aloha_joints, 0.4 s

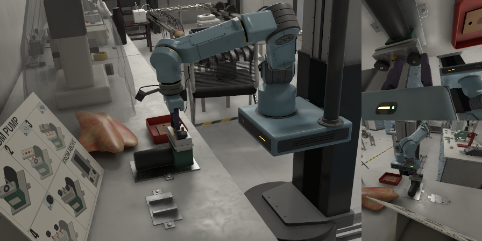R joints -68 54 -73 91 26 91 144, 537 263 119, -1 1 -100, -6 -100 -1, 39. Torso joints 399. Camera 754 1292 570, -21 -89 -40, -96 26 -8
[-1.189, 0.948, -1.274, 1.580, 0.462, 1.595, 2.513, 0.55, 0.399]

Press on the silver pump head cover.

[-1.206, 0.841, -1.270, 1.569, 0.339, 1.626, 2.414, 0.63, 0.399]
